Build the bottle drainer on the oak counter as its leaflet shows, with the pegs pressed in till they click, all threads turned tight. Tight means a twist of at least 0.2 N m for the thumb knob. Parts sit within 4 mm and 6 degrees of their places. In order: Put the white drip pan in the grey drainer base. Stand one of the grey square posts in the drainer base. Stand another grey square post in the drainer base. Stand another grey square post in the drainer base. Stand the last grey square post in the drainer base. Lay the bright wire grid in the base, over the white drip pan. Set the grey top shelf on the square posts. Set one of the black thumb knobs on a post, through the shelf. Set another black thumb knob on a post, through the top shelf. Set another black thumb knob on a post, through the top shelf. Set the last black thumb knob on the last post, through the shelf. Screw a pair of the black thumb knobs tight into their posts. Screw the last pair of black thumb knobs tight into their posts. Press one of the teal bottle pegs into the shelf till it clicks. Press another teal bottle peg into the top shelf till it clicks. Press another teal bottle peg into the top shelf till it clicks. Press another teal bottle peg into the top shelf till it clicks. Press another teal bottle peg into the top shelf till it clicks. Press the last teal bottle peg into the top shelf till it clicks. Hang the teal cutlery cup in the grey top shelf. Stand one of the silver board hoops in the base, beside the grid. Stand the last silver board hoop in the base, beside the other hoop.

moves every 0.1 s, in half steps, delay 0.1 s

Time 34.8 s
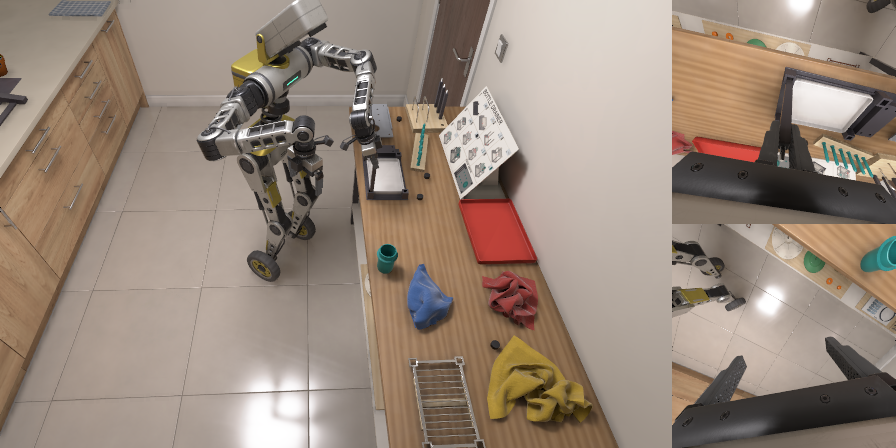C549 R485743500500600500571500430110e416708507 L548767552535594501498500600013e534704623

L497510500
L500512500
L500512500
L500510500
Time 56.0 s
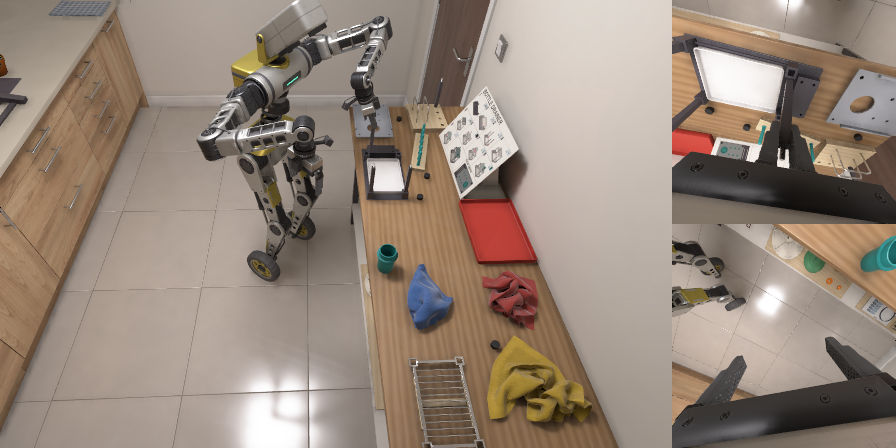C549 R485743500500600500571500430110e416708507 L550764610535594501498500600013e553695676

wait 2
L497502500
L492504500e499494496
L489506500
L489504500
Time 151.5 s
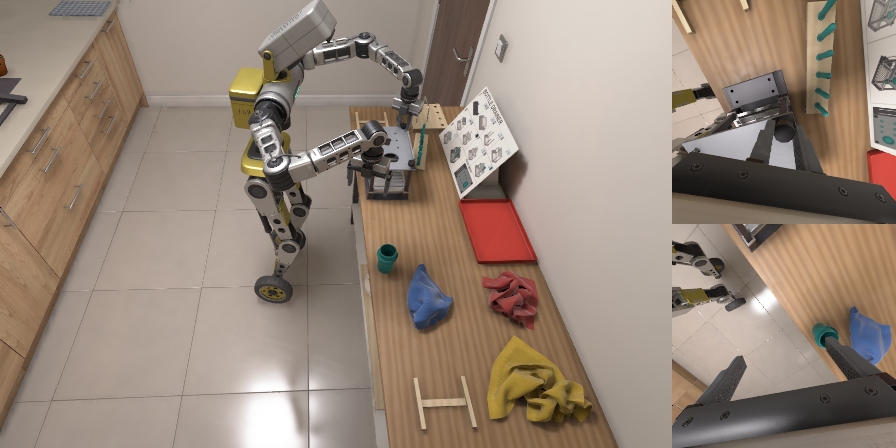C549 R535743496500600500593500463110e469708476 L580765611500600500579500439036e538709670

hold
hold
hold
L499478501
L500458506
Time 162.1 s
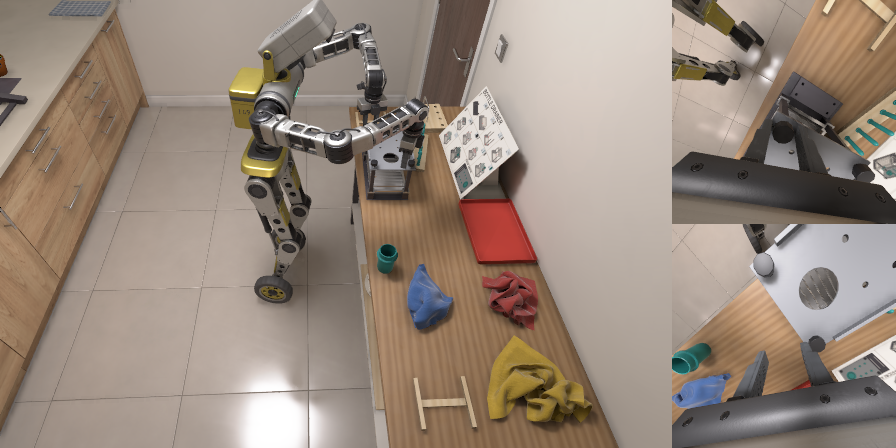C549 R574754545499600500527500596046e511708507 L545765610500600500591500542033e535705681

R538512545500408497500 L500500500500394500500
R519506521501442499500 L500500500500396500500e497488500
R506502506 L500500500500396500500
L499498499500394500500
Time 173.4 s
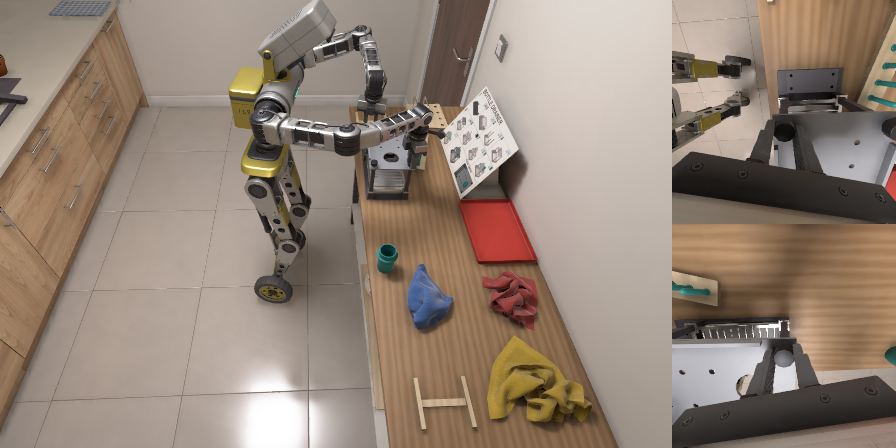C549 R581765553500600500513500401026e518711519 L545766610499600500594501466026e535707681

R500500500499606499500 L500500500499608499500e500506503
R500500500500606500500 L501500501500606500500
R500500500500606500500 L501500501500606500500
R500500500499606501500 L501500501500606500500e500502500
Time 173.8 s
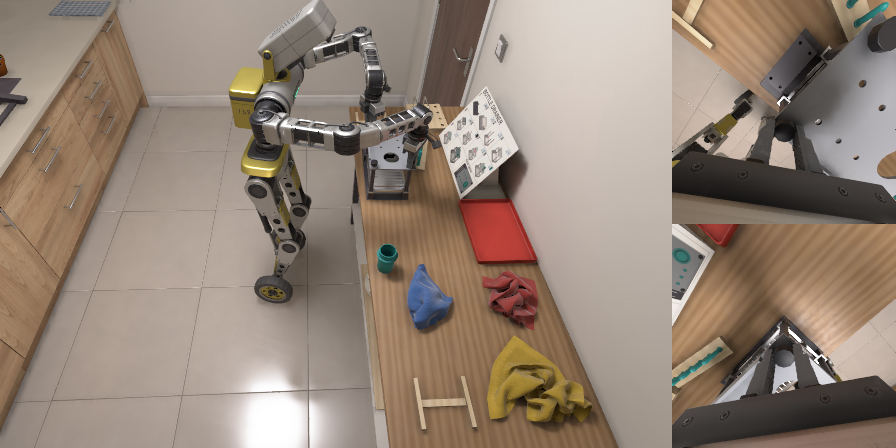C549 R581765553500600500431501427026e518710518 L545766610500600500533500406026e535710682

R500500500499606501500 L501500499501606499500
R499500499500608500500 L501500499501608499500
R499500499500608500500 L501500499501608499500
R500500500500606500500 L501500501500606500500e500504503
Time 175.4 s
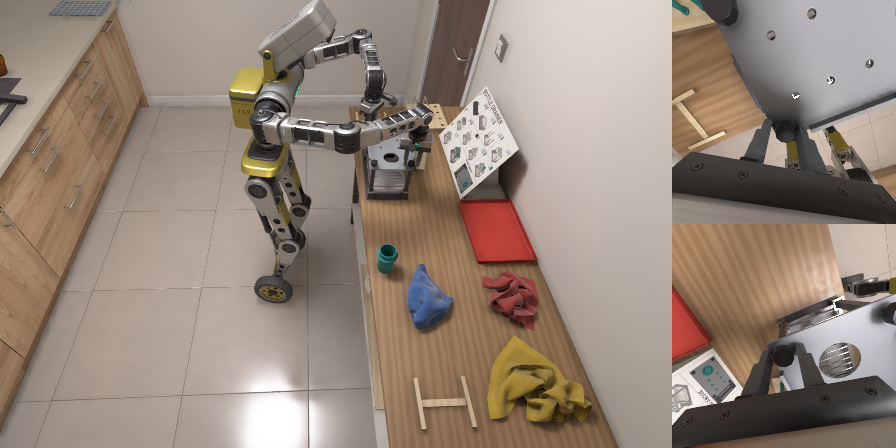C549 R581765553500600500400500505034e518710519 L545766610500600500450500414034e536711682

R500500500500394500500 L500500500500394500500
R500500500500394500500 L500500500500394500500e499488499
R500500500500392500500 L500500500500394500500
R500500500500392500500 L500500500500394500500
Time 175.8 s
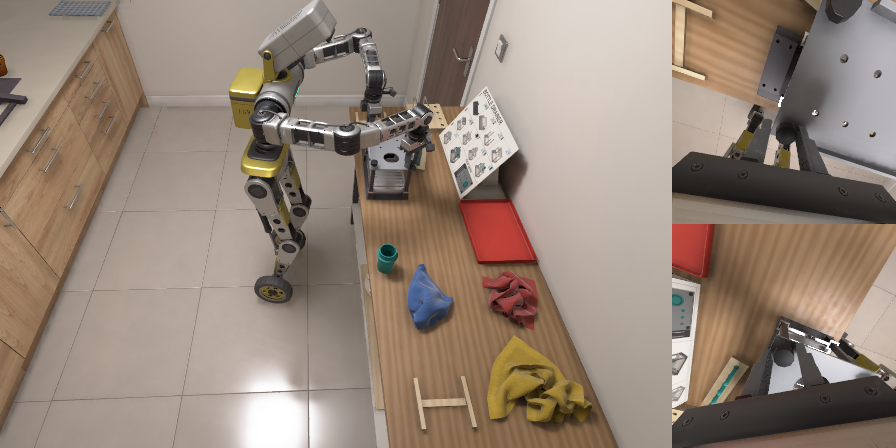C549 R581765553500600500426500432034e518711519 L545766610500600500526500403034e535709682

R500500500500394500500 L500500500500394500500
R500500500500394500500 L500500500500394500500e499488499
R500500500500394500500 L500500500500394500500
R500500500500394500500 L500500500500394500500
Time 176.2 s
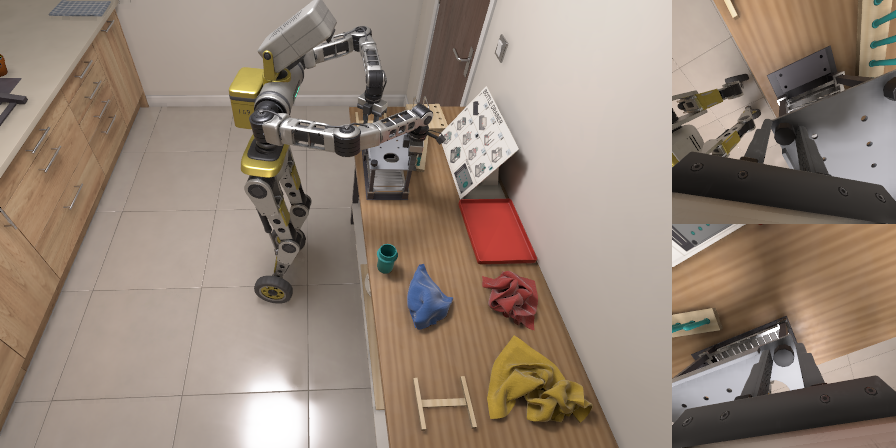C549 R581765553500600500496500400034e518711518 L545766610500600500587500450034e535707682

R500500500499394501500 L500500500500394500500e499490499
R500500500499394501500 L500500500500394500500
R501500501501394501500 L500500500500394500500
R500500500501394501500 L500500500500394500500e499490496
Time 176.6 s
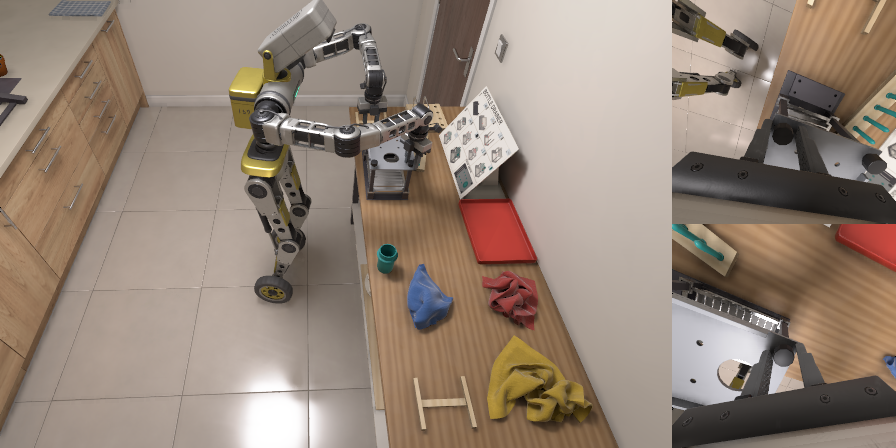C549 R581765553500600499568499427034e518712519 L545766610500600500597500526034e535705681

R500500500500394500500 L500500500500394500500
R500500500500394500500 L500500500500394500500e497486497
R500500500500394500500 L500500500499394501500
R500500500500394500500 L500500500500394500500
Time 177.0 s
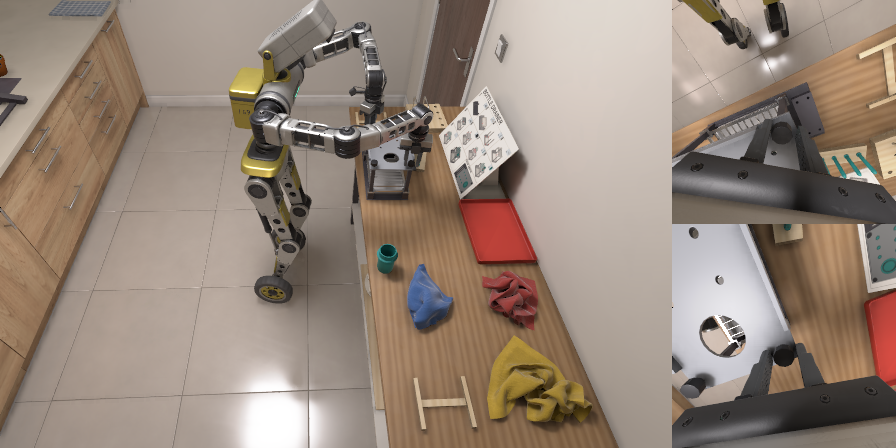C549 R581765553500600500600500507034e518713518 L545766610500600500541500591034e534702681

R500500500500394500500 L500500500500394500500e497486497
R500500500499392501500 L499500499500394500500
R500500500499392501500 L500500500500394500500
R500500500501400501500 L500498500500402500500e497486497
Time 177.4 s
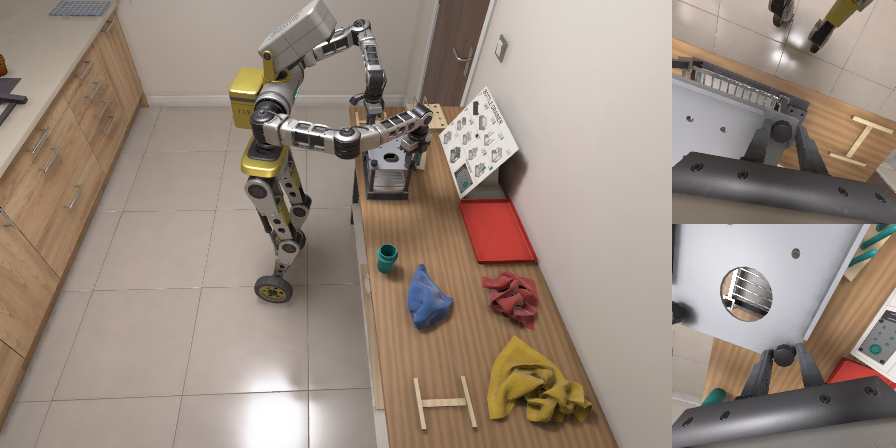C549 R581765553500600499565500576034e518714519 L545766610500600500464500593034e534700680

R500500500501438501500 L500500500500438500500
R500500500500478500500 L500500500500476500500
hold
R500500500500500500466 L500500500500500500466
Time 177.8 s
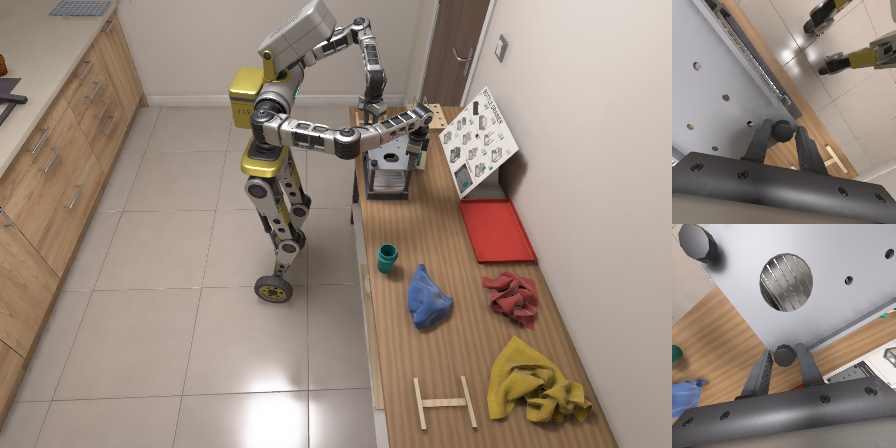C549 R581765553500600500533500595034e518714518 L545766610500600500432500573034e533699680

hold
hold
hold
hold
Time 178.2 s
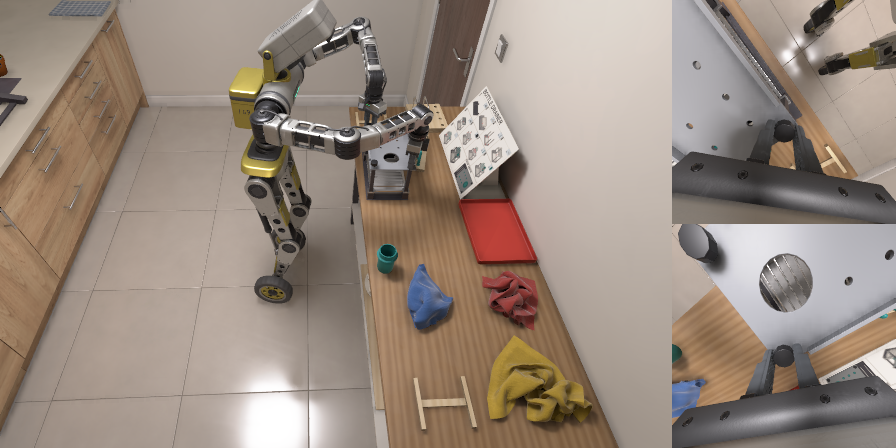C549 R581765553500600500533500595026e518714518 L545766610500600500432500573026e533699680

hold
R500500500500544500500 L500500500500544500500
R500500500500588500500 L500500500500588500500
R500500500499606499500 L500500500500606500500e503512503
R500500500499606499500 L500500500500606500500
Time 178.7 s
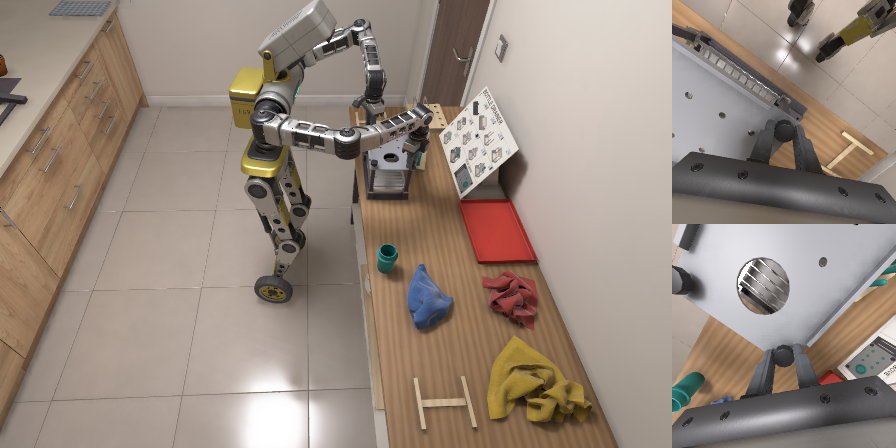C549 R581765553500600500568500574026e518714518 L545766610500600500467500594026e534700680

R500500500500606500500 L500500500500606500500
R500500500500606500500e499492501 L500500500500606500500e503512500
R500500500500608500500 L500500500500606500500
R500500500500608500500 L499500501500606500500e500504503
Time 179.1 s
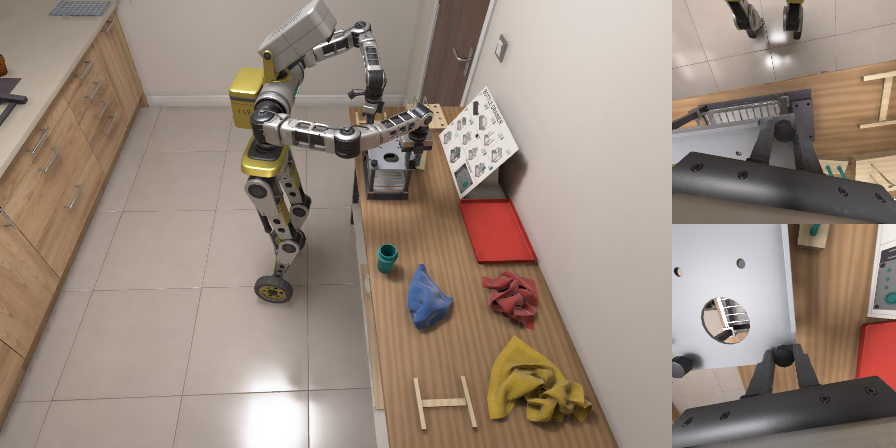C549 R581765553500600500600500504026e518713518 L545766610500600500544500590026e534703681

R500500500499606499500 L500500503500606500500
R500500500499606499500 L500500503500606500500
R500500500500606500500 L501500501501606499500
R500500500500606500500 L500500500501606499500e503506494
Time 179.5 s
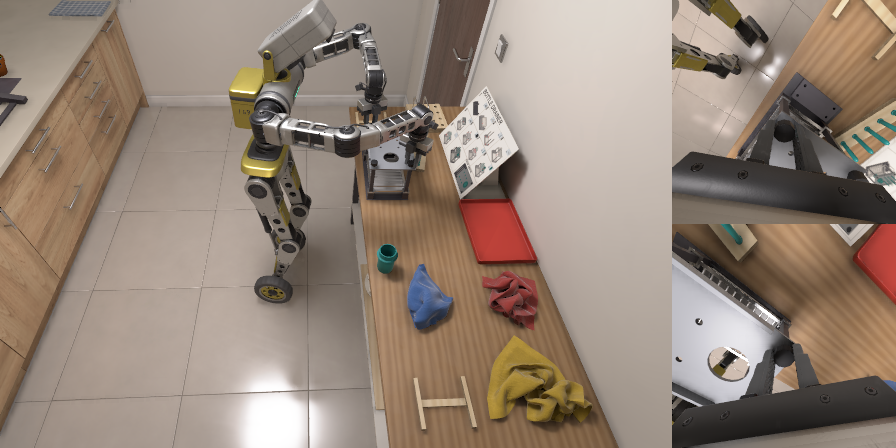C549 R581766553500600500566500425026e518712519 L545766610500600499597500523026e535706682

R500500500500606500500 L500500500501606499500
R500500500499608499500 L501500501500606500500
R500500500499608499500 L501500501500608500500
R500500500500606500500 L500500500500608500500e501506499
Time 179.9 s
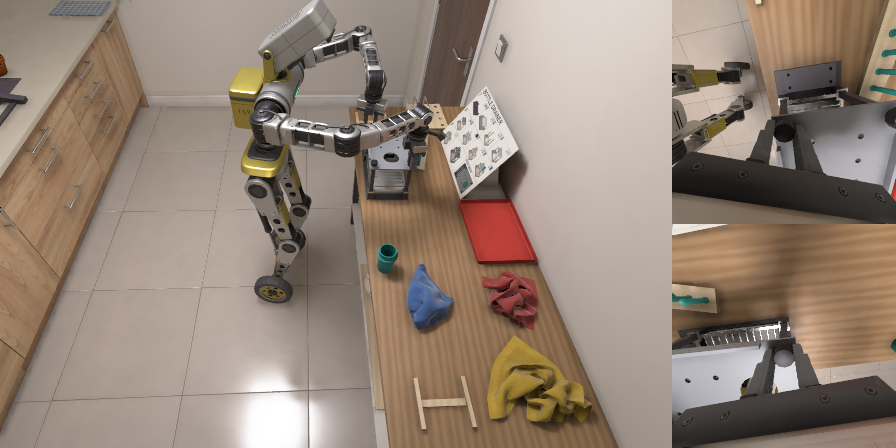C549 R581766553500600500502500400026e518712519 L545766610499600500590500456026e535707682

R500500500500606500500 L500500500501606499500
R500500500500606500500 L500500500501606499500
R500500500500606500500 L500500500500606500500e501506499
R500500500500608500500 L500500500500606500500
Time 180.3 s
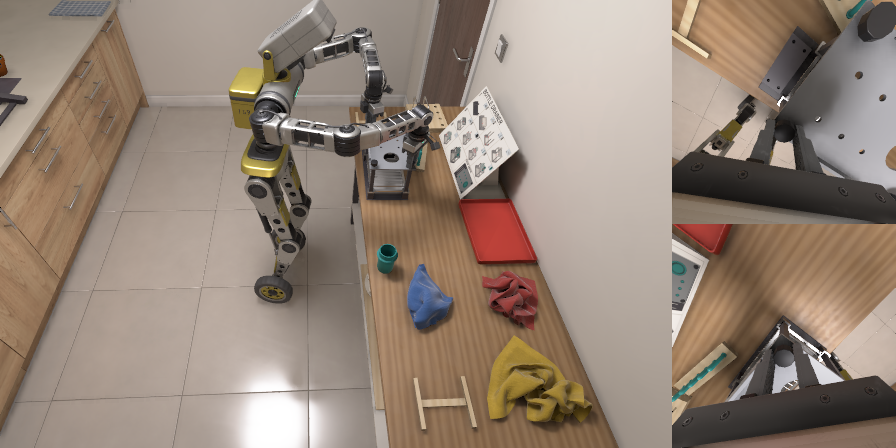C549 R581766553500600500431500428026e518711518 L545766610500600500532500405026e535709682

R500500500499608501500 L500500500500606500500
R500500500499606501500 L501500501500606500500e500502500
R500500500500606500500e499488501 L501500501500606500500
R499500499500606500500 L500500500500606500500
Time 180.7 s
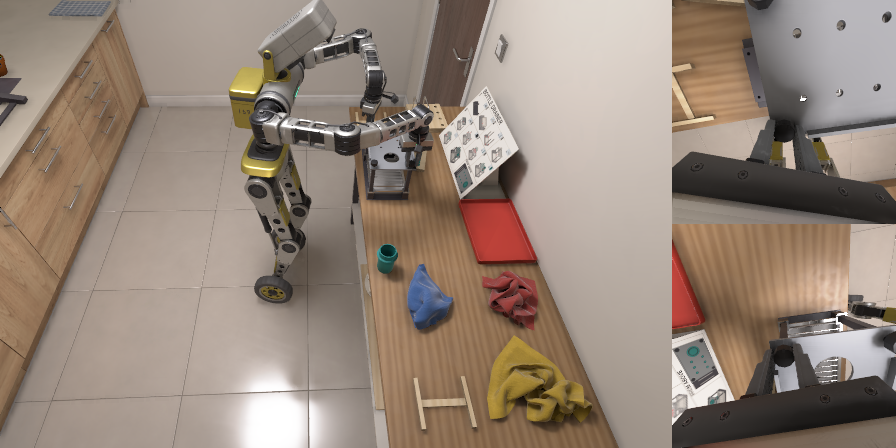C549 R581766553500600500400500508026e518710519 L545766610500600499447499415026e535710682

R500500500500606500500 L500500500501606499500
R500500500499600501510 L500500500501600499510
R500500500499564501508 L500500500501564499508
R500500500500524500500
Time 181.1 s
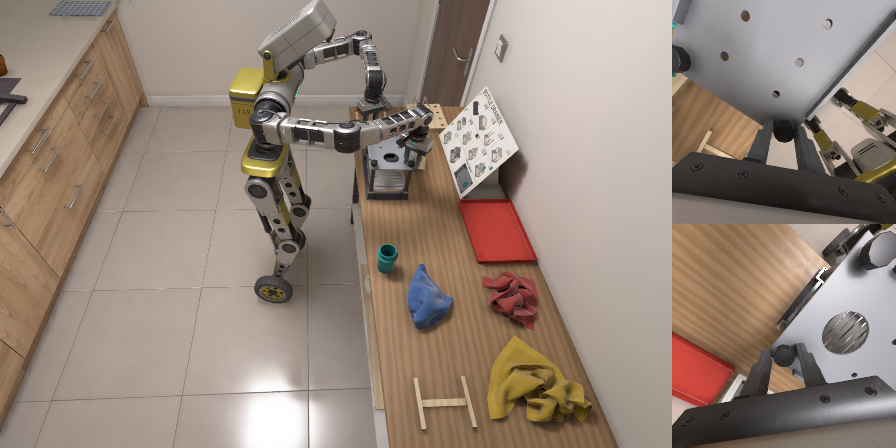C549 R581766553500600500426500568034e518709519 L545766610500600500406500466034e536713682

L500500500
R499500499500492500500 L500500500501492501500
R500500500500456500500 L500500500500456500500e499490501
R500500500500416500500 L500500500500418500500
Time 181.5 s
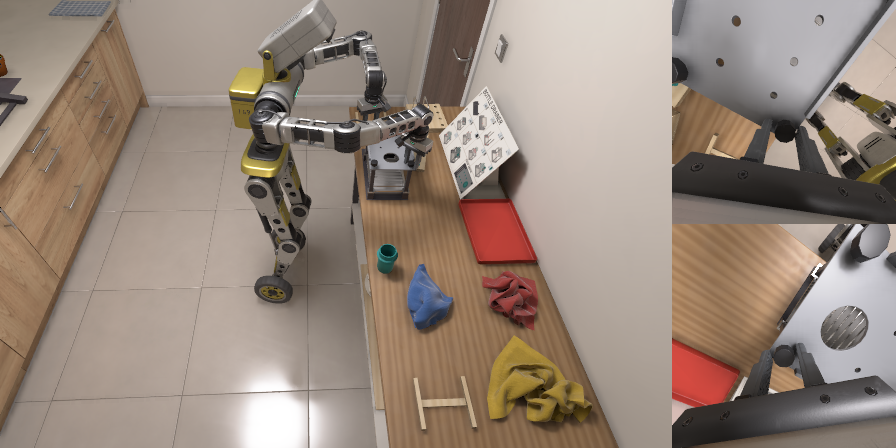C549 R581766553500600500419500559034e518709519 L545766610500600500411500455034e536712681

R500500500500396500500 L500500500500398500500
R500500500500394500500 L500500500500394500500
R500500500500394500500 L500500500500394500500e499490501
R500500500500394500500 L500500500500394500500
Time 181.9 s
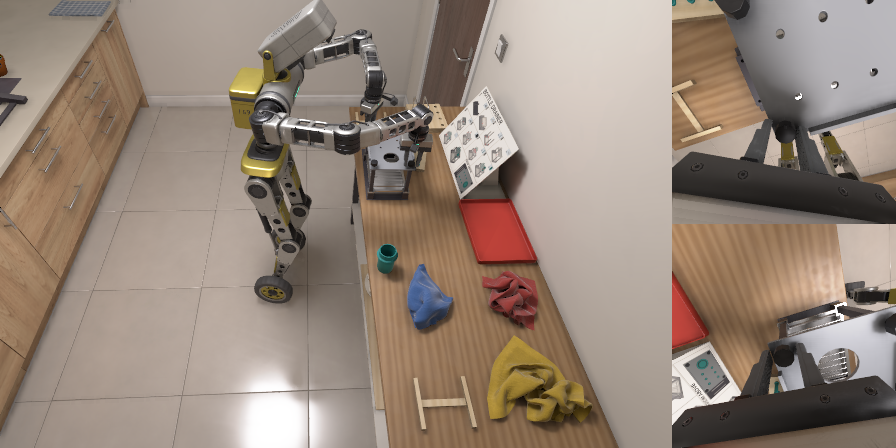C549 R581766553500600500400500495034e518710519 L545766610500600500458500409034e536711682

R500500500500394500500 L500500500500394500500
R500500500500394500500 L500500500500394500500e499490499
R500500500500394500500 L500500500500394500500
R500500500500394500500 L500500500500394500500
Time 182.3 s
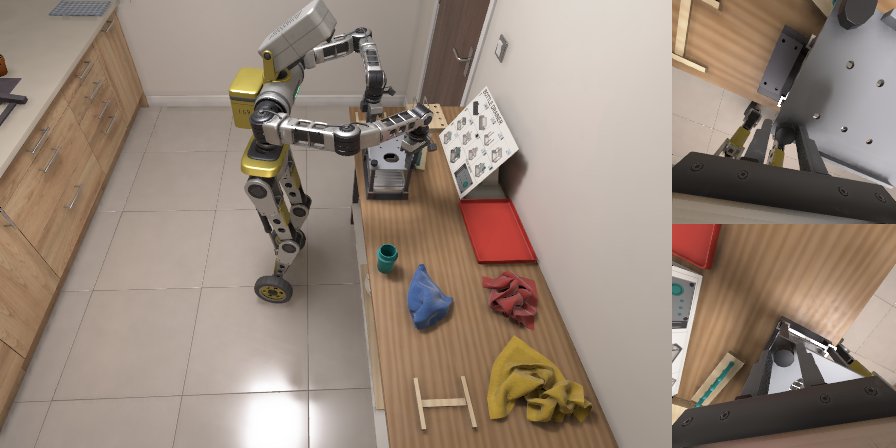C549 R581766553500600500433500426034e518711518 L545766610500600500535500406034e535709682

R500500500500394500500 L500500500500394500500
R500500500500394500500 L501500501500394500500e499488499
R500500500499394501500 L500500500500394500500
R500500500500394500500 L500500500500394500500
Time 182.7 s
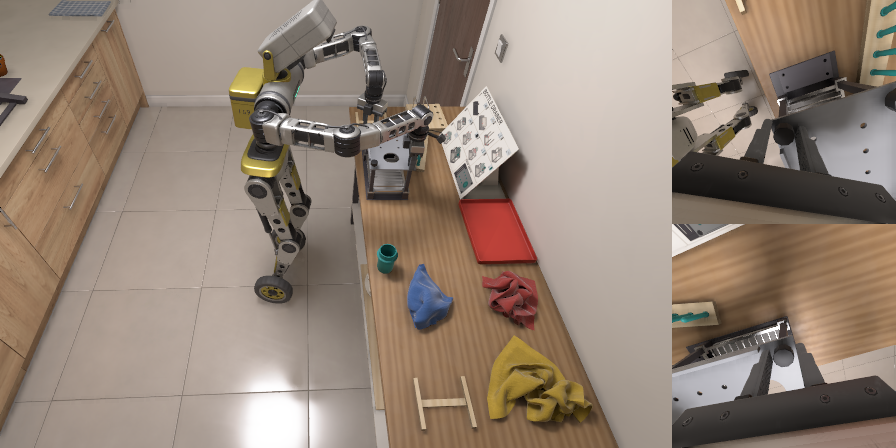C549 R581765553500600500515500401034e518712519 L545766610500600500595500467034e535707682

R500500503500392500500 L500500500500394500500e499490499
R500500500500394500500 L500500500500394500500
R500500500500394500500 L500500500500394500500
R500500500500394500500 L500500500500394500500e499488496
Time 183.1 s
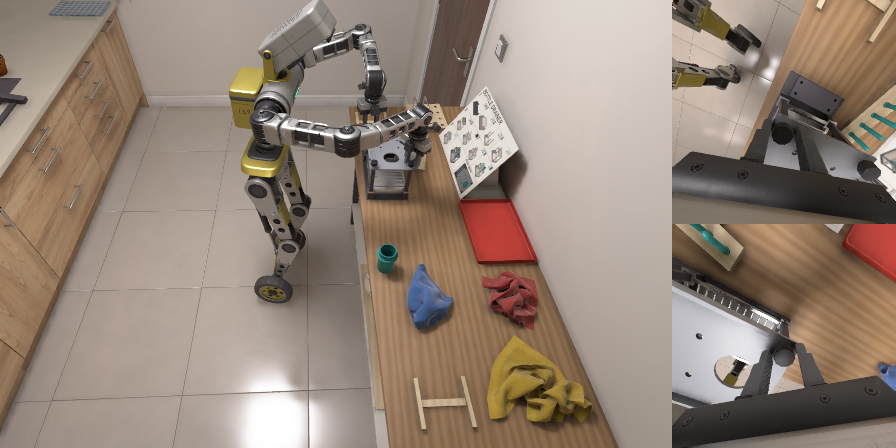C549 R581766553500600500581500441034e518712518 L545766610500600500590500544034e535705681

R500500500500394500500 L500500500500394500500
R500500500500394503500 L500500500500394500500
R500500500500394503500 L500500500499394501500e497486497
R500500500500394500500 L500500500499394501500
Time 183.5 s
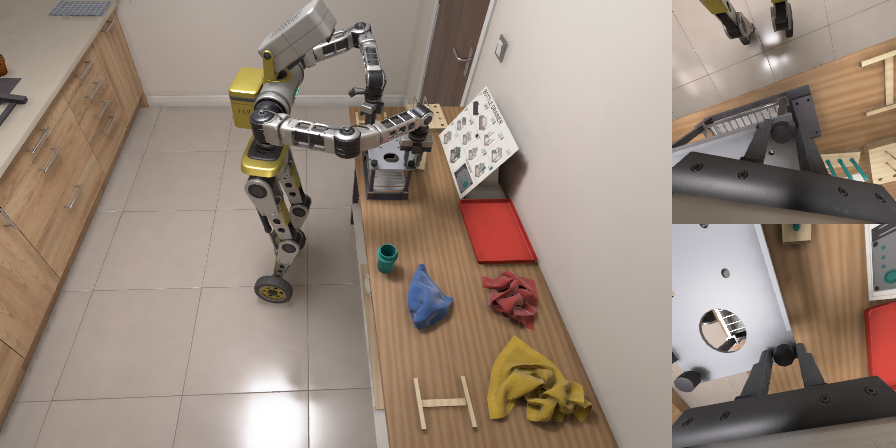C549 R581766553499600500599501516034e518713519 L545766610500600500532500595034e534703681

R500500500500394500500 L500500500500394500500
R500500500500394500500 L500500500500394500500
R500500500500392500500 L500500500500394500500e496484499
R500500500500400500500 L500500500500402500500
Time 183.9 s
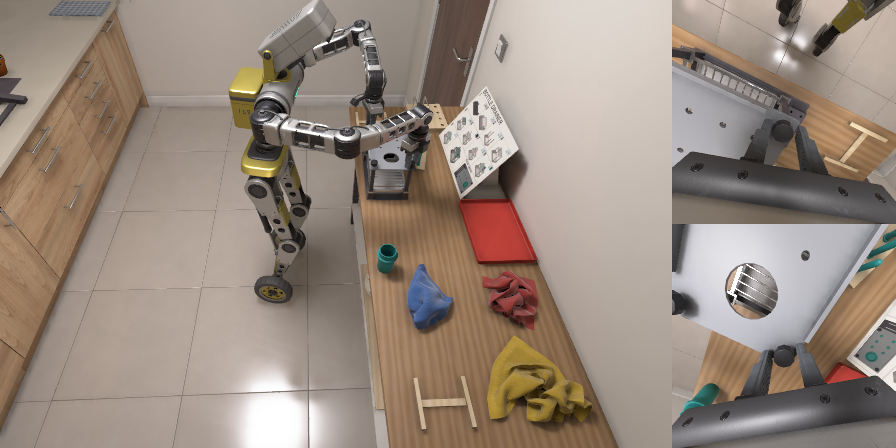C549 R581766553500600500558500581034e518714518 L545766610500600500456500590034e534700681

R500500500500438500500 L499498499500438500500
R500500500500478500500 L500500500500476500500
hold
R500500500500500500466 L500500500500502500466
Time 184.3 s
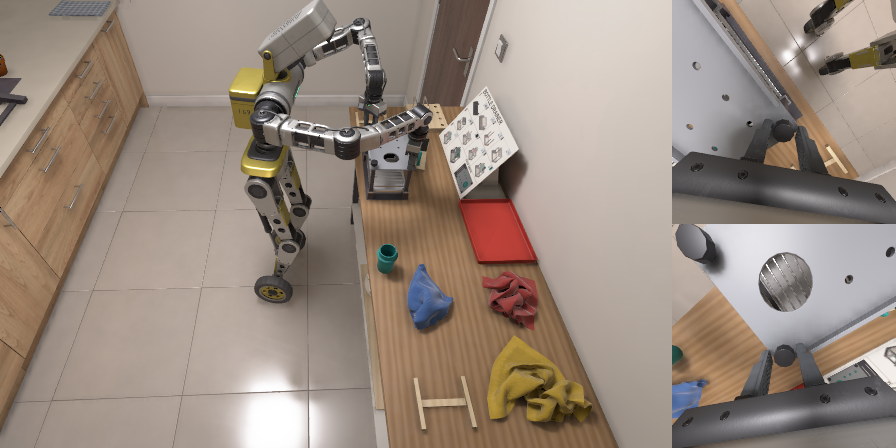C549 R581766553500600500534500594034e518714518 L545766610500600500432500574034e533699680

hold
hold
L500500500500500500500
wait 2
R500500500500544500500 L500500500500544500500
R500500500500588500500 L500500500500588500500
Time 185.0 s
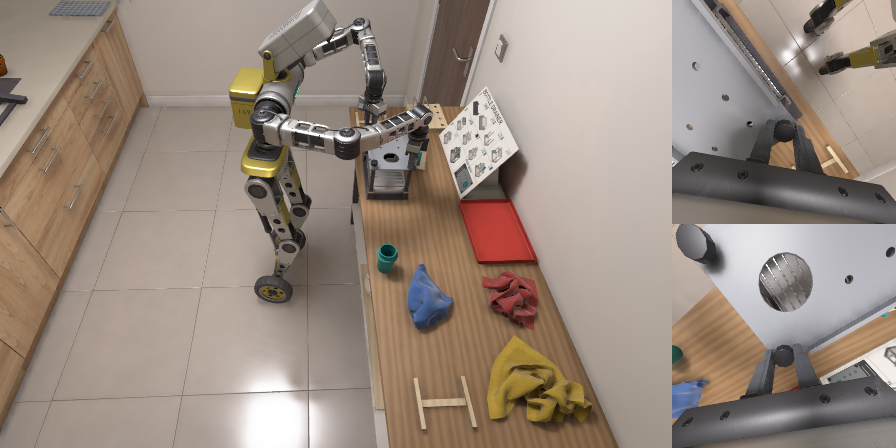C549 R581766553500600500537500593026e518714518 L545766610500600500435500576026e534700681

R500500500500604500500 L500500500500604500500e503508500
R500500500500606500500 L500500500500604500500
R500500500500606500500 L500500500500606500500
R500500500500606500500 L500500500500606500500
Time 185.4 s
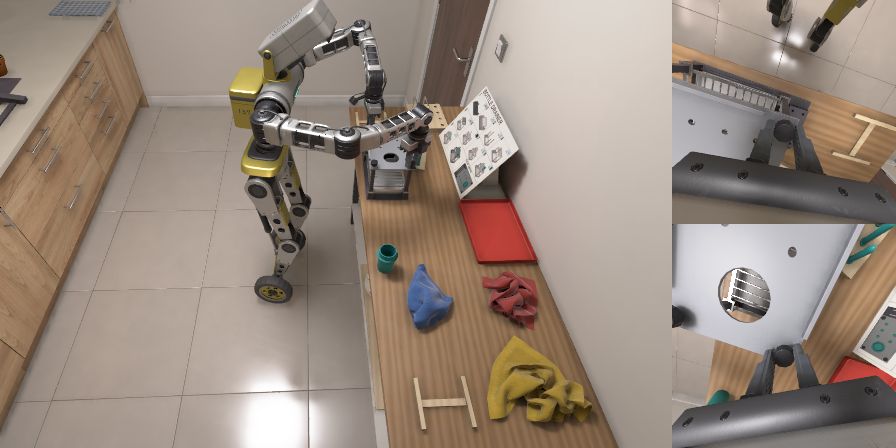C549 R581766553500600500591500541026e518714519 L545766610500600500506500600026e534702681

R500500500499606499500e499492499 L500500500500606500500e501508499
R500500500499606499500 L499500501500606500500
R500500500499606499500 L499500501501606499500
R500500500500606500500 L500500503501606499500
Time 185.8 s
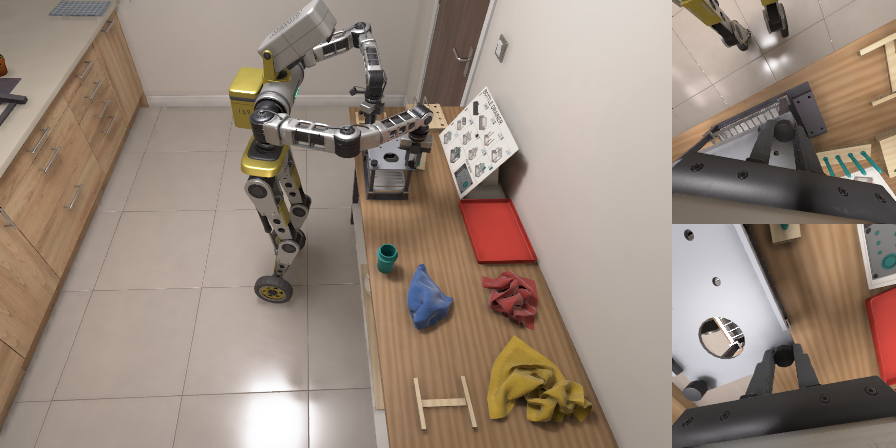C549 R581766553500600500597500474026e518713519 L545766610500600499568501573026e535704681

R500500500500606497500 L501500501503606500500e501506501
R500500500499608499500 L501500501501606499500
R501500499500608500500 L500500500501606499500
R501500499500606500500 L501500501500606500500e501506499
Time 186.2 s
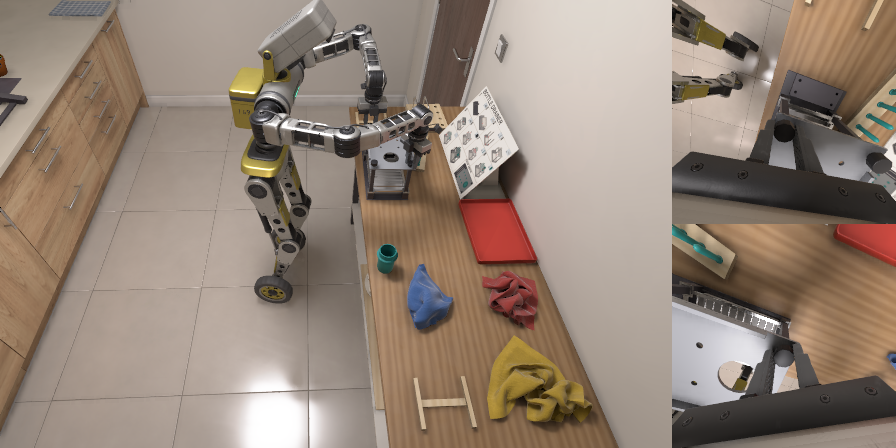C549 R581766553500600500549500413026e518712519 L545766610500600500600500503026e535706681

R500500500499606499500 L501500501500606500500
R500500500499606499500 L500500500500606500500
R500500500499606499500 L500500500500606500500e501506499
R500500500499606501500 L500500500500606500500
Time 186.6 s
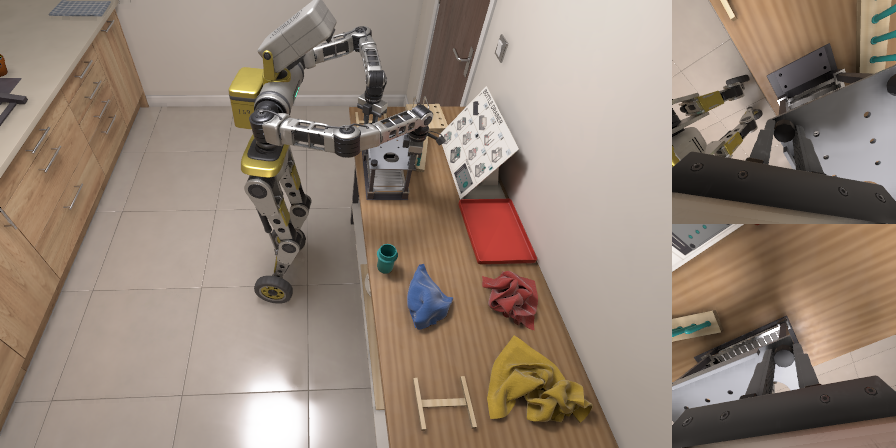C549 R581766553500600500464500407026e518712518 L545766610500600500566500425026e535709682

R500500500499606501500e499490504 L500500500500606500500
R500500500500606500500 L501500501500606500500
R499500499500606500500 L501500501500606500500e501504496
R499500499500606500500 L500500500501606499500
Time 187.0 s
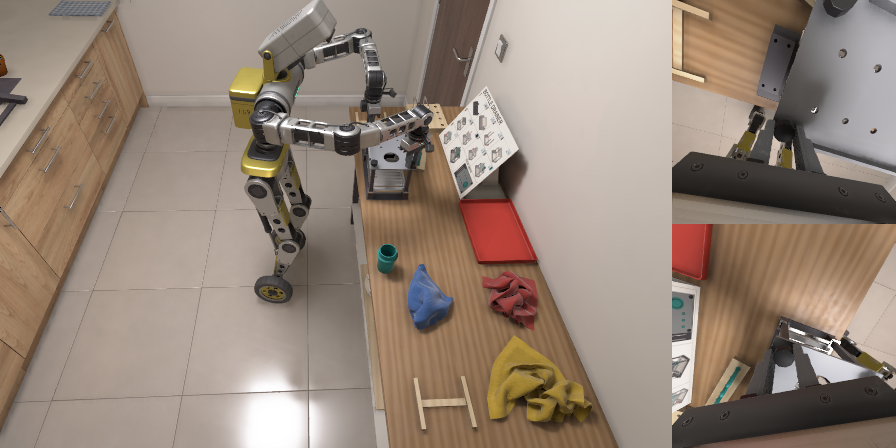C549 R581766553500600500409500460026e518710518 L545766610500600499493499400026e535711682

R500500500499606501500 L501500499501606499500
R500500500499606501500 L501500499500606500500e501504499
R499500501500606500500 L501500501500606500500
R500500500500600500510 L501500501500600500510
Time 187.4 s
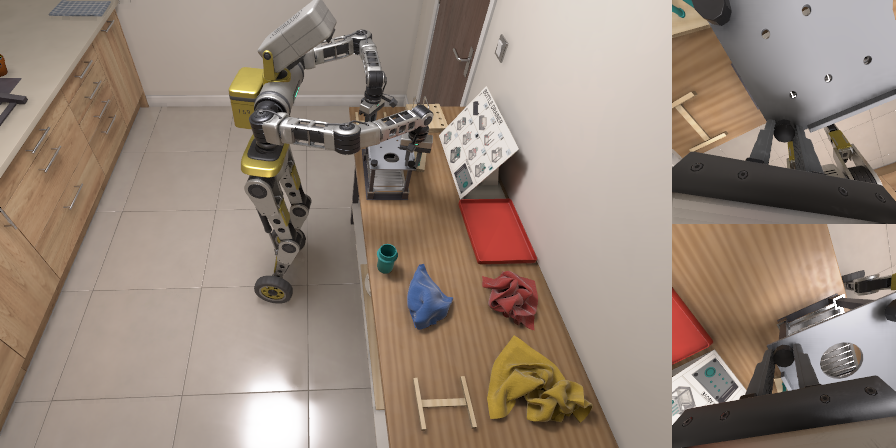C549 R581766553500600500404500527026e518710519 L545766610499600500432499427026e536711682

R500500500500564500508 L500500500501564499507
L500500500
L500500500500504500500
R500500500500492500500 L500500500500492500500
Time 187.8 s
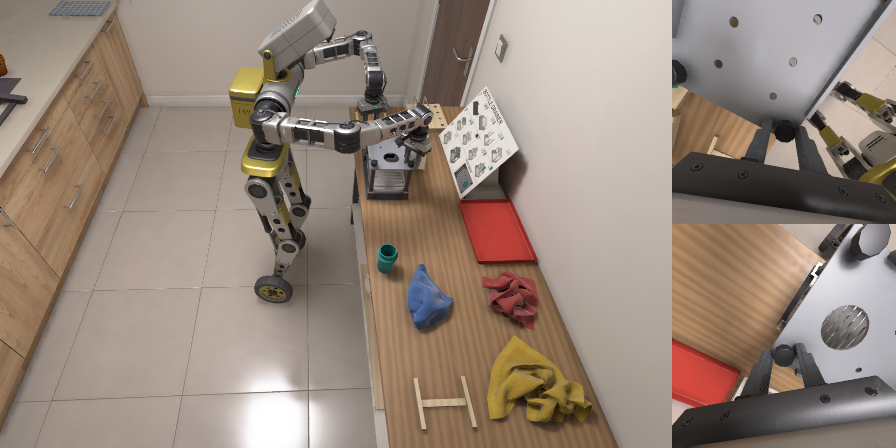C549 R581766553500600500427500568034e518709519 L545766610500600500406500467033e536712681

R500500500500456500500 L500500500500456500500
R500500500500416500500 L500500500500416500500e499490501
R500500500500398500500 L500500500500398500500
R500500500499394501500 L500500500500394500500
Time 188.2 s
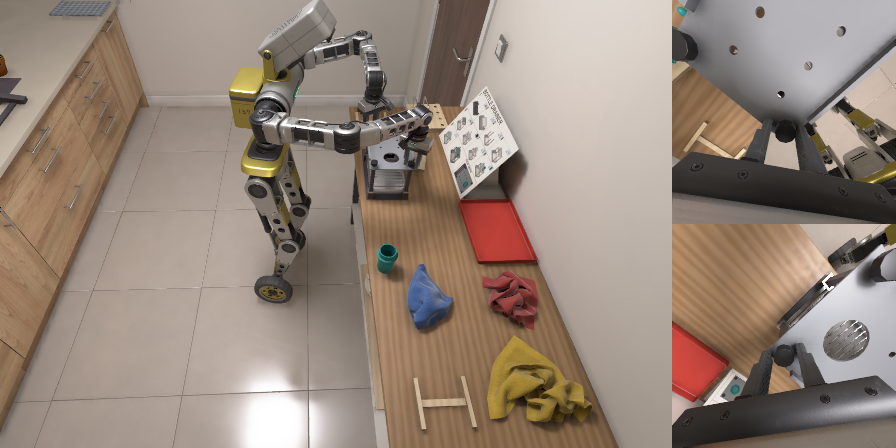C549 R581766553500600500409500542034e518709519 L545766610500600500421500439033e536712682

R500500500499394501500 L500500500500394500500e499492501
R500500500500394500500 L500500500500394500500
R500500500501394501500 L500500500500394500500
R500500500500394500500 L499500499500394500500e499488499
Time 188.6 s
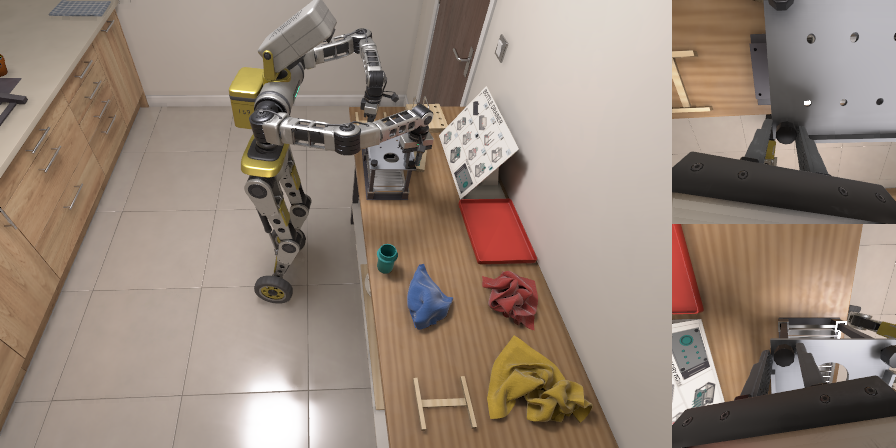C549 R581766553500600500406500466034e518710519 L545766610500600500487500401033e536710682

R500502500500392500500 L500500500500394500500
R500500500500392500500 L500498500500394500500
R500500500500394500500 L500500500500394500500
R500500500500394500500 L500500500500394500500e499490499
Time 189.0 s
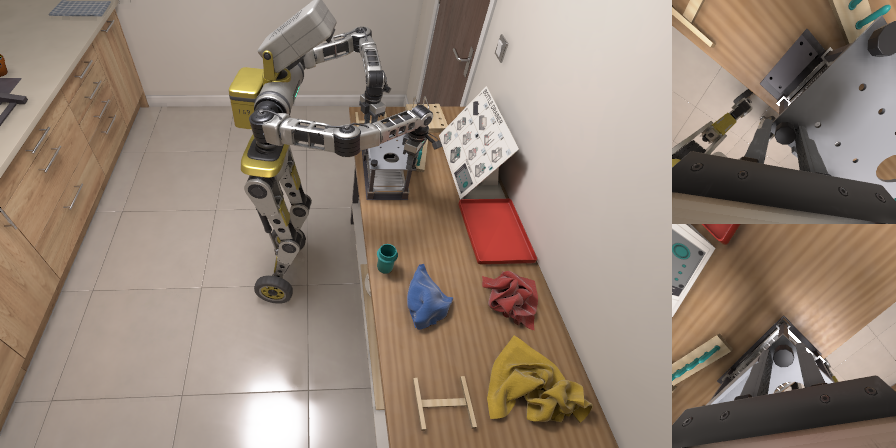C549 R581766553500600500468500405034e518712518 L545766610500600500568500427033e535709682

R500500500500394500500 L500500500500394500500
R500500500500394500500 L500500500500394500500
R500500500500394500500 L500500500501394501500e500492497
R500500500499394501500 L500500500501394501500
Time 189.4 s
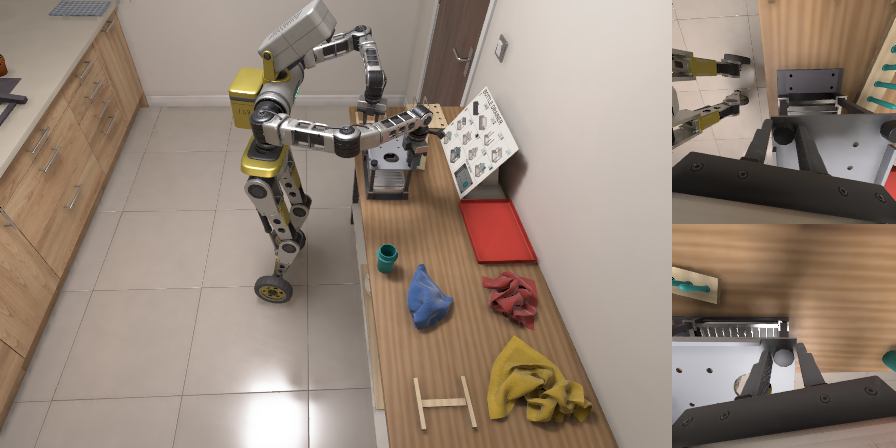C549 R581766553500600500535500406034e518712518 L545766610500600500599500487033e535707682

R500500500499394501500 L500500500500394500500e497486500
R500500500501394501500 L500500500500394500500
R500500500501394501500 L500500500500394500500
R500500500500394500500 L500500500500394500500e497486500
